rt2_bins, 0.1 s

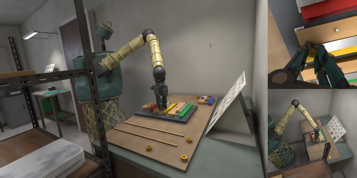R 584 -497 81, 1 1 -100, 86 52 1, 20. Camera 563 -1425 404, -17 97 -19, 98 15 -12

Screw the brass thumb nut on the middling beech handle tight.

0 128 128 129 128 129 168 183
